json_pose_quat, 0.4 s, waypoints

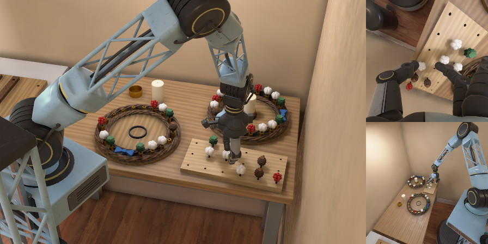R 607 -247 122, -1 0 -100, 71 71 0, 39, tips 0 -32 175, 30 125 157, 0 30 178, -30 124 157. Base. Camera -499 -821 1271, 63 44 -64, 57 -82 1
{"arm": {"position": [0.607, -0.247, 0.122], "rotation": [0.005, -0.382, -0.924, 0.000], "gripper": 0.039, "thumb": [0.000, -0.032, 0.175], "index": [0.030, 0.125, 0.157], "middle": [0.000, 0.030, 0.178], "ring": [-0.030, 0.124, 0.157]}, "base": [0.000, 0.000, 0.000]}

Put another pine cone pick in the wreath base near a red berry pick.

{"arm": {"position": [0.641, -0.347, 0.117], "rotation": [0.000, -0.319, -0.948, -0.002], "thumb": [0.000, -0.033, 0.175], "ring": [-0.030, 0.124, 0.158]}}
